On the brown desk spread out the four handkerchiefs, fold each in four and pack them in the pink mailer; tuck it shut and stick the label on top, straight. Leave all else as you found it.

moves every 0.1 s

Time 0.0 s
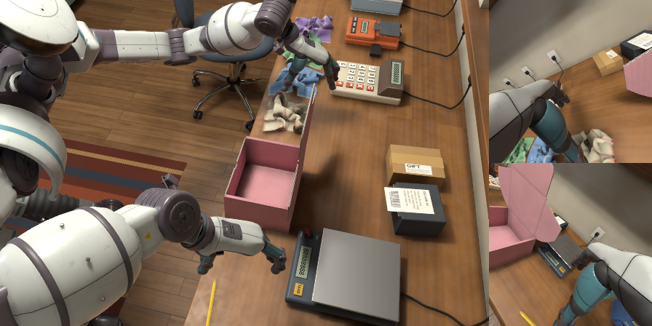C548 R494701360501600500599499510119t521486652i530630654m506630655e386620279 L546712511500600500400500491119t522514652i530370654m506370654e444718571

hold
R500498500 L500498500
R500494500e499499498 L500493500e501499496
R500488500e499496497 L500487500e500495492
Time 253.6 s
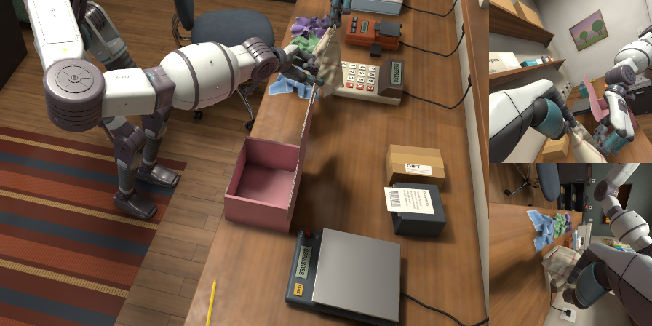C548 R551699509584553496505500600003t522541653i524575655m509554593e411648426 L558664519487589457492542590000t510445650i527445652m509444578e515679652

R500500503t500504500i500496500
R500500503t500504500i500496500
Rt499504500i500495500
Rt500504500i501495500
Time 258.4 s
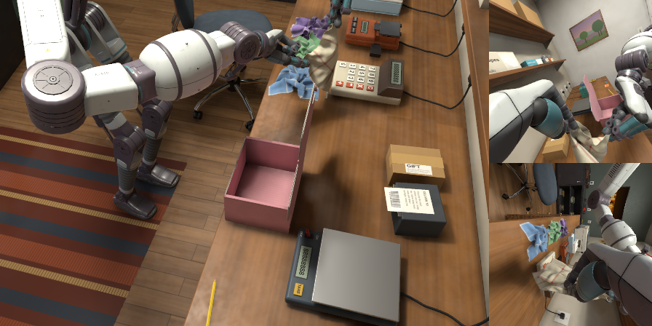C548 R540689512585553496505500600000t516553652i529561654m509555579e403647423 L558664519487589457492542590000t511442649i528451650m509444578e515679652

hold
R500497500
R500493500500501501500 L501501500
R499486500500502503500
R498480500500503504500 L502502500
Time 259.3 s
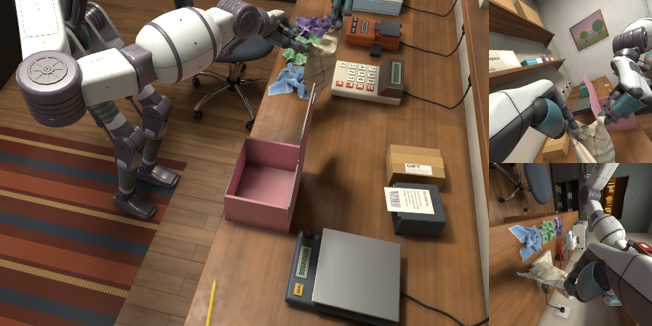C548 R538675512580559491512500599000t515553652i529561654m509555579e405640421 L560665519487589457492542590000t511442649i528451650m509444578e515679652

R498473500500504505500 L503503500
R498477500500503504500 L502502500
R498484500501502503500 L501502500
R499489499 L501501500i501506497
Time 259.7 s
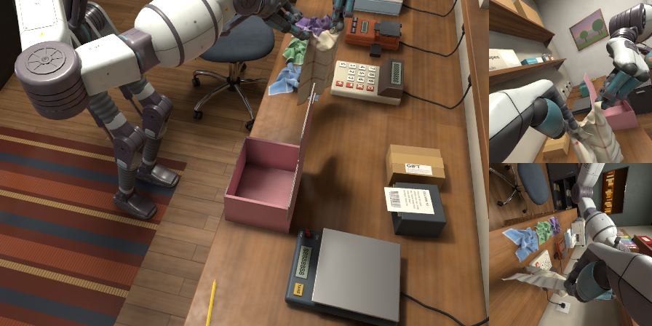C548 R537665512576564488516500599000t515553652i529560654m509555579e406635421 L560666519487589457492542590000t511442649i528451650m509444578e515680651

R500495499500501501500
hold
hold
hold
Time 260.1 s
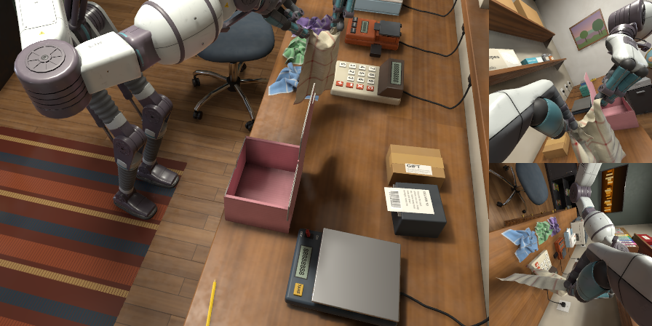C548 R537664511575565487517500599000t515553652i529560654m509555579e407634421 L561666519487589457492542590000t511442649i528451649m509444578e515680651

hold
hold
Lt511497500i499498501m500500502
Lt509511502i497480505m500502508
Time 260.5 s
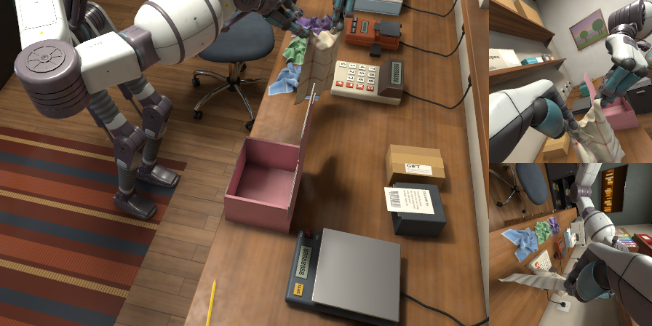C548 R537664511575565487517500599000t515553652i529560654m509555579e407634421 L561666519487589457492542590000t511442649i528451650m509444579e515680651

Lt507520503i496473505m500504510
Lt508522504i496471506m500501510
Lt513524505i495467505m500499507
Lt506508502i498488501
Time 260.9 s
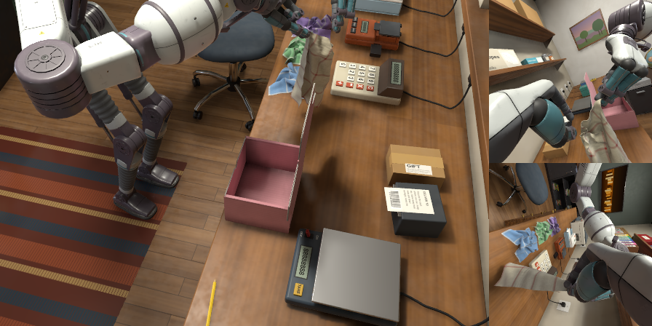C548 R537664511575565487517500599000t515553652i529560654m509555579e407634421 L561666519487589457492542590009t520463653i524422655m509446591e515680651

Lt502501500i499498500
Lt499497500
Li500503500
hold
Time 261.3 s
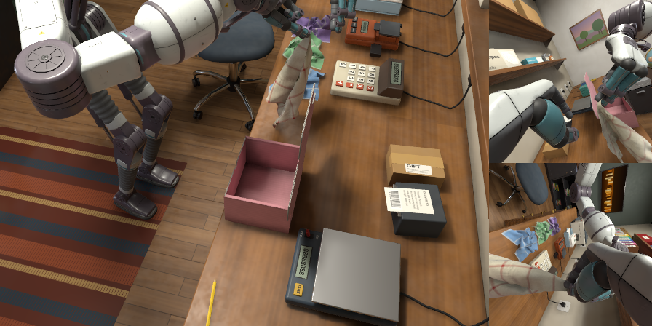C548 R537664511575565487517500599000t515553652i529560654m509555579e407634421 L561666519487589457492542590011t522464653i523419655m509445593e515680651

Li500501500
hold
hold
hold
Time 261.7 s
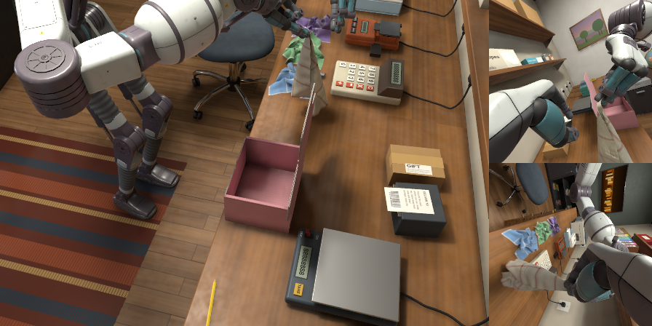C548 R537664511575565487517500599000t515553652i529560654m509555579e407634421 L561666519487589457492542590010t522464653i523420655m509445593e515680651

hold
L504500503t500503500i500497500
L509500507t500506500i499494500
L516500515i499495500
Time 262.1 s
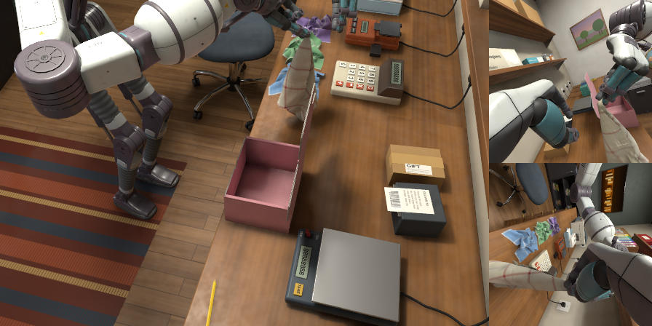C548 R537664511575565487517500599000t515553652i529560654m509555579e407634421 L562666520487589457492542590014t521466653i523417655m509445593e515679652

L520501521t500503500
R500500501 L516506528498497500500
L507513532497494500500
L498526533496491499500
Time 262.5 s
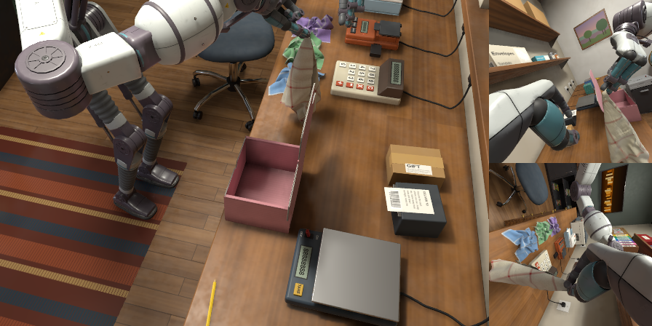C548 R537664511575565487517500599000t515553652i529560654m509555579e407634421 L569669531489588454488544589019t521469653i522415655m509445593e512681660

L492534531495490499500
L487540523495490499500
L485540514495490499500e465521531
L483540507496490498500
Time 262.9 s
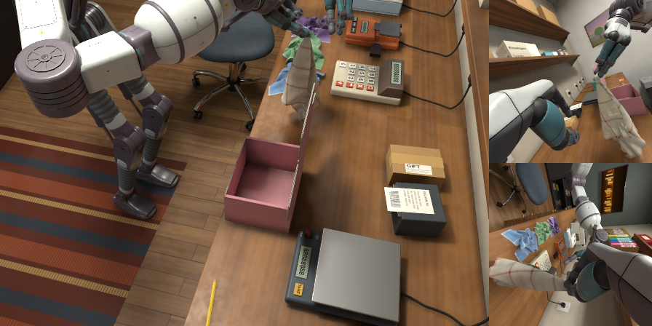C548 R537664512575565487517500599000t515553652i529560654m509555579e407634421 L565684541497585447476551583019t521469653i522415655m509445593e498690675

L481539505496491498500
L481536504496492498500
L484531504496493499500
L488523503497495499500
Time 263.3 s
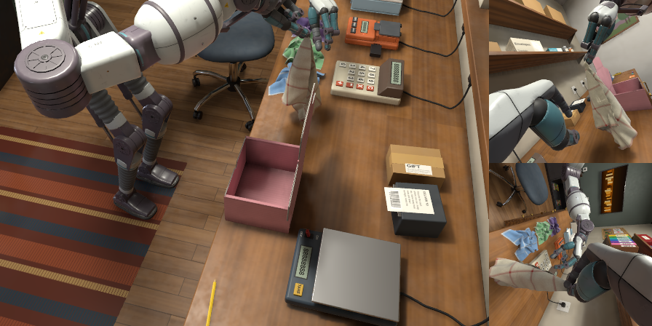C548 R537664512575565487517500599000t515553652i529560654m509555579e407634421 L558699542506581442467556576019t521469653i522415655m509445593e484698683

L492514502499497500500
L497506501500498500500
L499502500
hold
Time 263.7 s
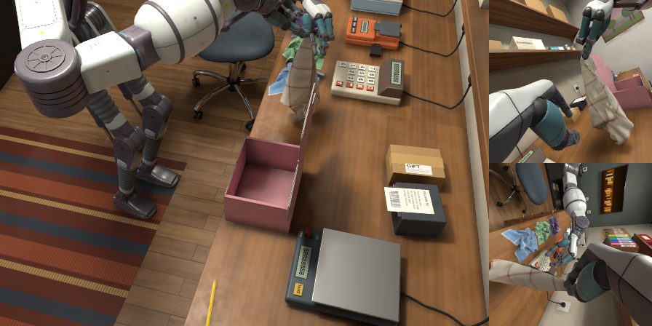C548 R537664512575565487517500599000t515553652i529560654m509555579e407634421 L556703543508581442465557574019t521469653i522415655m509445593e480701685

hold
hold
hold
hold
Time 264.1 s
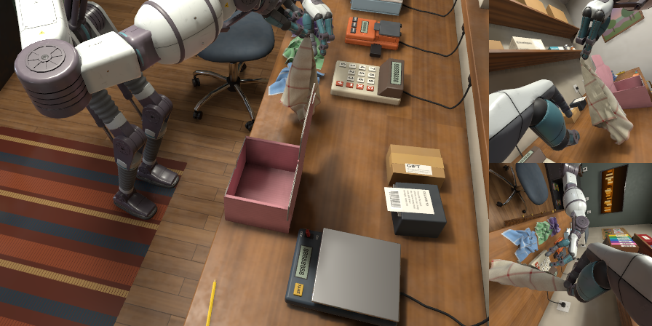C548 R537664512575565487517500599000t515553652i529560654m509555579e407634421 L556703543508581442465557574019t521469653i522415655m509445593e480701685

hold
hold
hold
hold
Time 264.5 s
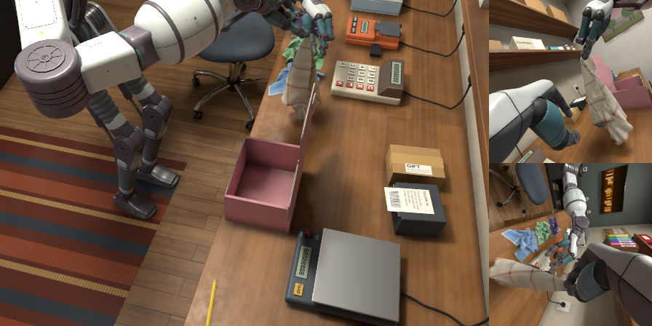C548 R537664512575565487517500599000t515553652i529560654m509555579e407634421 L556703543508581442465557574019t521469653i522415655m509445593e480701685

hold
hold
hold
hold
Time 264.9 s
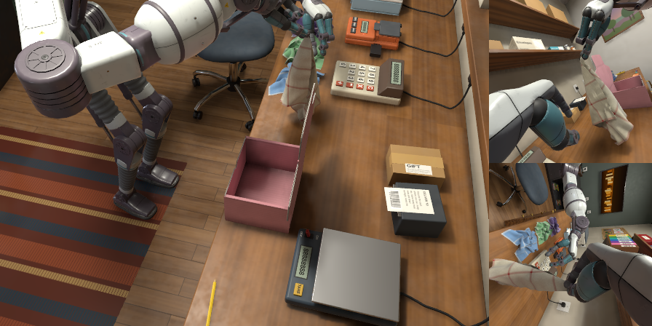C548 R537664512575565487517500599000t515553652i529560654m509555579e407634421 L556703543508581442465557574019t521469653i522415655m509445593e480701685

hold
hold
hold
hold
L498500500501501499500t500498500
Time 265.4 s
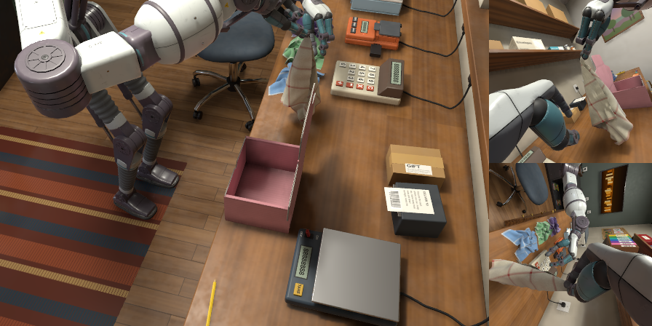C548 R537664512575565487517500599000t515553652i529560654m509555579e407634421 L556703543508581442465557574019t521469653i522415655m509445593e480701685

L495501500503501497500t500495499i500504499m500500499
L490502501505502495500t500498500i500501500m500501500
L486503502507503493500t500497500i500502500
L482503501510504491500t501494499i501505499m500500498
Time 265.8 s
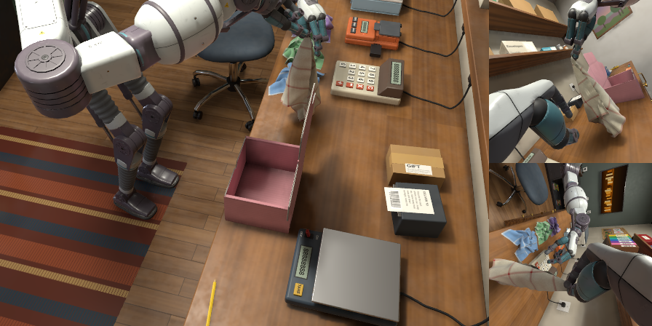C548 R537664512575565487517500599000t515553652i529560654m509555579e407634421 L551704544513584448473554580013t522465653i523417655m509446593e481699687

L479503500511505489500t500501500i500500501m500499500
L479503499512505489500i500498500m500500501
L480504499512505489500
L482504498511505489500i500499500
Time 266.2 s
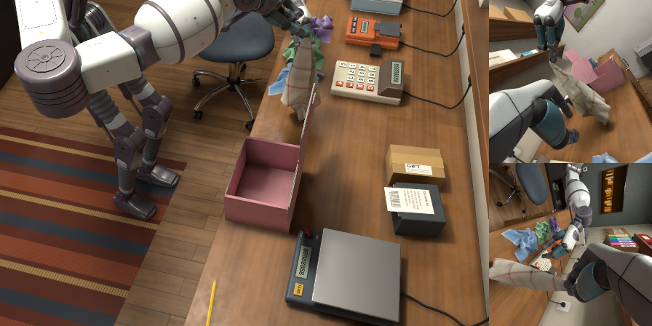C548 R537664512575565487517500599000t515553652i529560654m509555579e407634421 L543706544525589461487543590014t521466653i523417654m509446593e482697688

L483505498510505489500t500501500
L483505497508506487500
L483506497506506486500
L483507496505506486500
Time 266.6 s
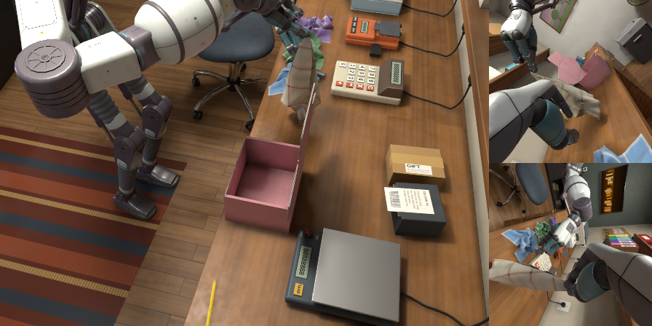C548 R537664512575565487517500599000t515553652i529560654m509555579e407634421 L537708544540586468502534594015t521467653i523416655m509446593e482696689

L483506495505506486500
L483506494505506485500
L484507493505506485500
L484507492505506486500
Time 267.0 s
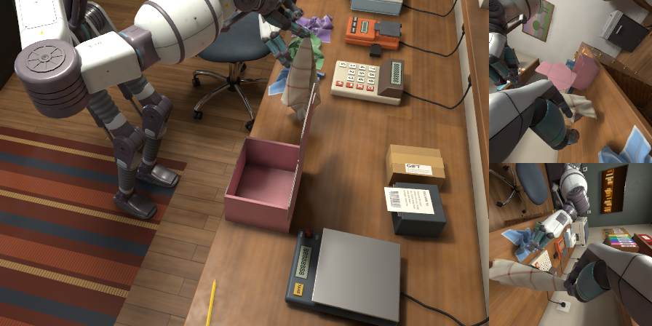C548 R537664512575565487517500599000t515553652i529560654m509555579e407634421 L530710541555578470517525595015t521467653i523416655m509446593e479698689

L485507491505506486500
L485508490505506485500
L486508490505506485500
L486508489505506486500
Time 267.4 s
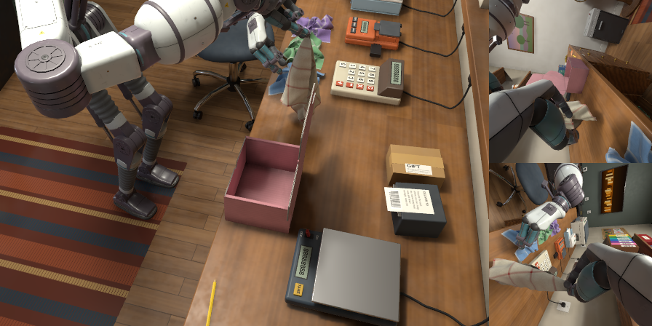C548 R537664512575565487517501599000t515553652i529560654m509555579e407634421 L525713537568566469529514595015t521467653i523416655m509446593e477701687

L486507488505506486500
L488507488504506487500
L491507490504505489500
L494505493503503492500
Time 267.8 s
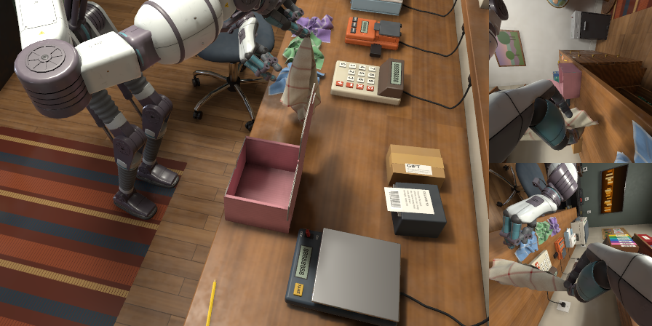C548 R537664512575565487517501599000t515553652i529560654m509555579e407634421 L520715532577555467538502593015t521467653i523416655m509446593e476704684

L497503495502502495500
hold
hold
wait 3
L500499500
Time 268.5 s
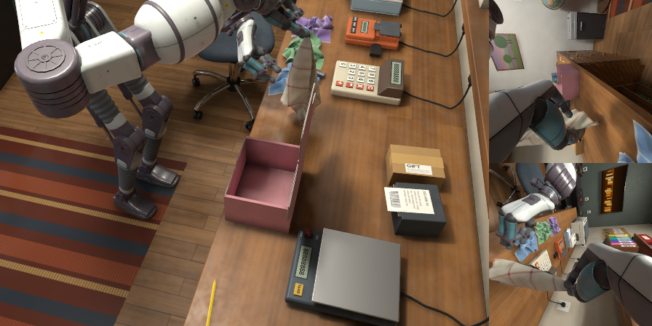C548 R537664512575565487517500599000t515553652i529560654m509555579e407634421 L520716531578553467539500592015t521467653i523416655m509446593e476705683

hold
hold
hold
L501499503500499501500t500502500i499498500
L502498507501498503500
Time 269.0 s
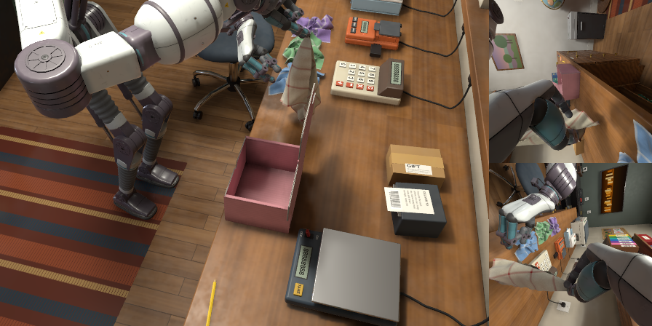C548 R537664512575565487517500599000t515553652i529560654m509555579e407634421 L520715532578554467538500592016t521467653i523416655m509446593e476705683

R500499500 L504497513502497507500
R499499500501499500500 L506496518503496510500
R499499500501499501500 L509496522504494513500
R499499500500499502500 L511495523504493514500
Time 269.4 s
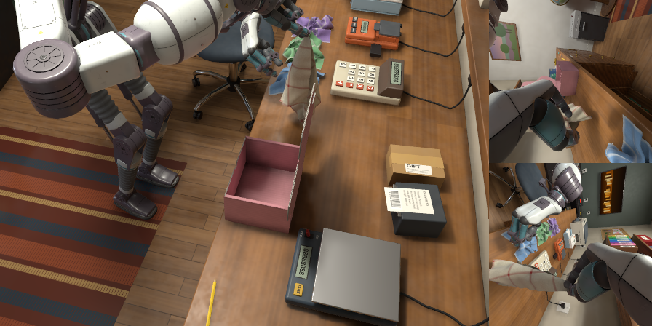C548 R536664512575565488516500599000t515553652i529560654m509555579e406634421 L522714539572565474533501594018t521469653i522414655m509446593e479700687

R498499500500498501500 L511495521505493515500
R498499501501498501500 L511494517505493515500
R497499500501498502500 L511494512504494516500
R497498500500498502500 L512495507504494516500e515493491
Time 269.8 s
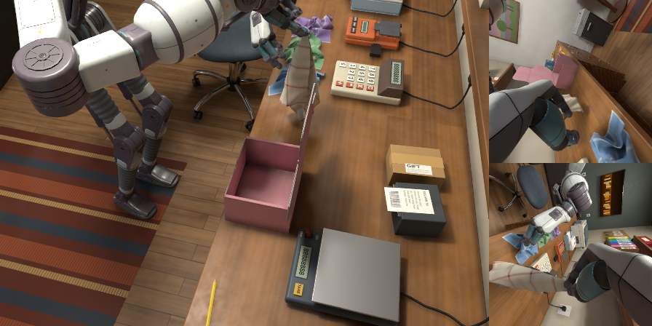C548 R535663512574567490513500599000t515553652i529560654m509555579e406633421 L526713547558580485524501597018t521469653i522414655m509446593e485694688

R496498501500498502500 L515495505503495517500e516494488
R496498502500497502500 L517495502502496517500
R495499502500496503500 L521494501502496517500
R494498502501497503500 L523494500502496517500
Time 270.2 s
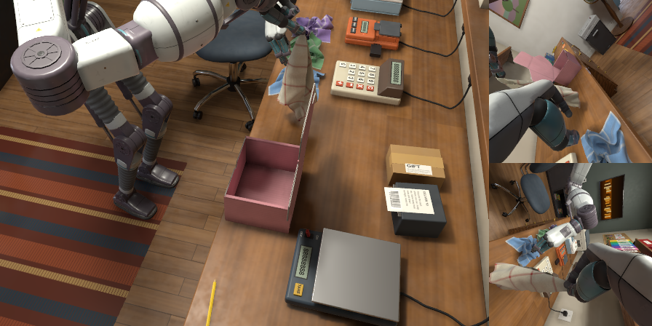C548 R533663513572569493509500600000t515553652i529560654m509555579e406632420 L533711549537592492517502599018t521469653i522414655m509446593e492692682

R493498502501497503500 L525495499502496516500
R492498502500497503500 L527495498502496516500
R492498503500496502500 L528495497502495517500
R493499503500496502500 L528496496502495517500
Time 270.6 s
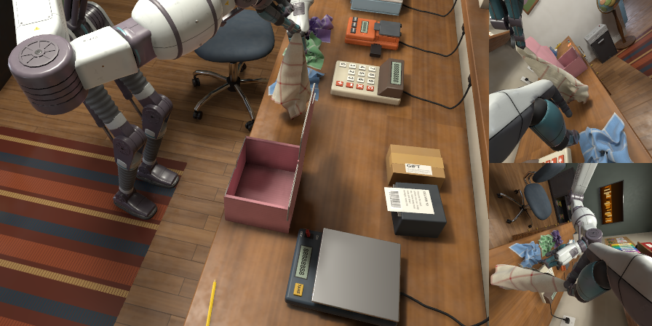C548 R530662514570572497504500600000t515553652i529560654m509555579e406631420 L543709548514599497510502599018t521469653i522414655m509446593e500689674

R493499503500497503500 L526498496502496516500
R494498503501497503500 L524499495502496516500
R494498503501496503500e501495500 L522500493502496516500
R494498502500496503500 L520500490501496516500
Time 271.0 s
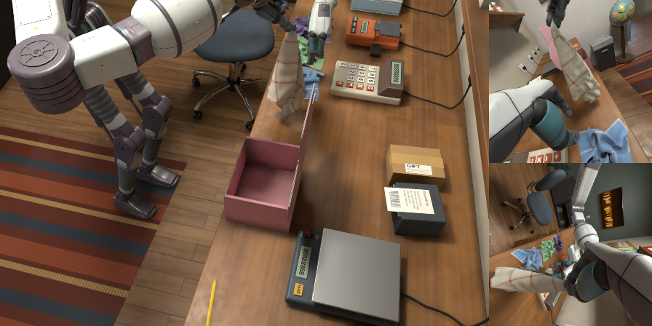C548 R527662515567574501499499600000t515553652i529559654m509555579e406630420 L552709546490599500504500600018t521469653i522414655m509446593e506687663

R495497501500496502500 L517500484500496516500
R494499502500496503500 L515501477499496516500
R495499502500496503500 L513501469499497516500
R495498502500496503500 L511501466500497516500
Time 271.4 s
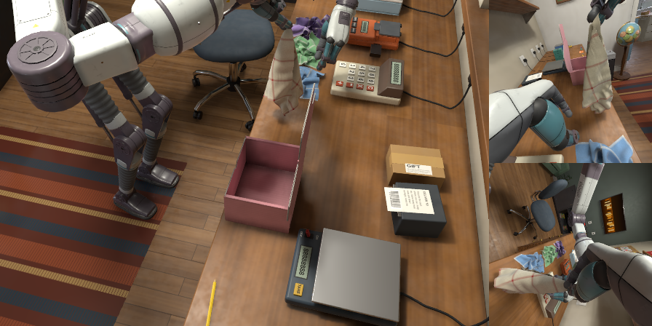C548 R525661516564577504493500600000t515553652i529559654m509555579e406629420 L557709536466594499499501600018t521469653i522414655m509446593e511686648

R496499502500496502500 L509501466500496515500
R496498502500496502500 L508501470500496512500
L505501478500498508500
R498499501500499501500 L503501487500499505500
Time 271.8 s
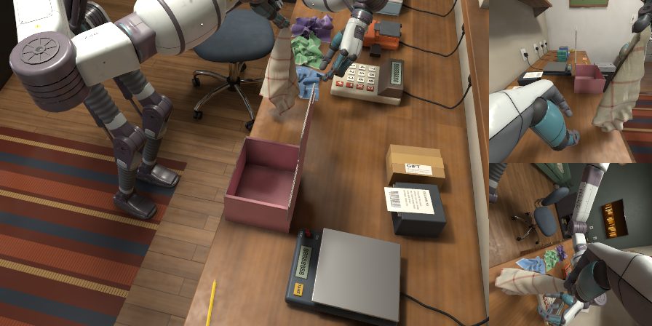C548 R523660517562578508488500599000t514553652i529559653m509555579e407629420 L560709524449586498495500600018t521469653i522414655m509446593e514684632

R499500501 L501500494
hold
hold
hold
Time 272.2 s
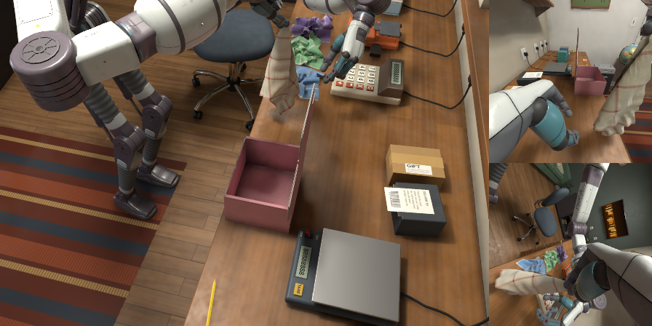C548 R523660517561579508488500599000t514553652i529559653m509555579e407629420 L560709522447585497495500600018t521469653i522414655m509446593e515684630

hold
hold
hold
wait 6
L503499504499499499500t500502500i500499500
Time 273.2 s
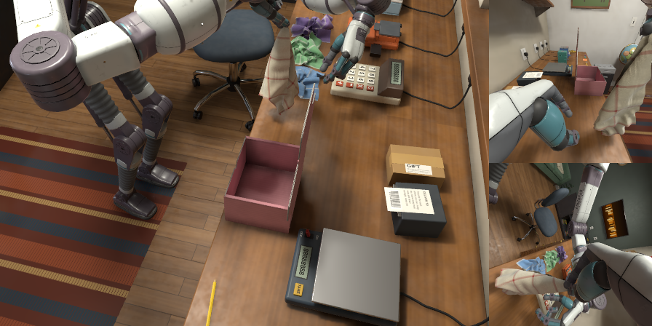C548 R523660517561579508488500599000t514553652i529559653m509555579e407629420 L560709522447585497494500600018t521469653i522414655m509446593e514684630

L507497508499497498500t500505500i499496500
R502499500500501500500 L512495516499495497500t500506500i499495500
R504499501500502500500 L516492523498493496500
R507499501500503500500 L518490531497490494500
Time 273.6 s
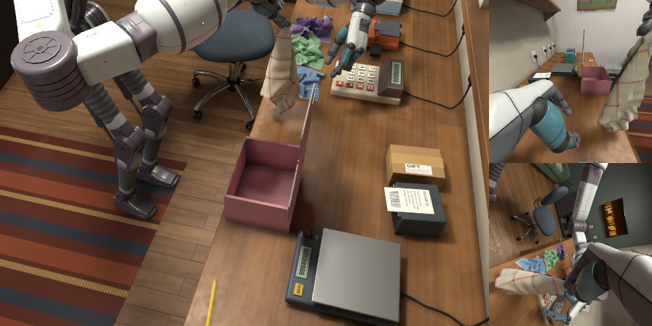C548 R524660517561579507490500599000t514553652i529559653m509555579e408629421 L566706529452587491486503599026t521475653i522410655m509446593e514684636

R510499501500504500500 L517489535496489493500
R512499500500505500500 L514489538496489493500
R515499500500506500500 L510488539497490493500
R520499501500507501500 L505487544498491492500
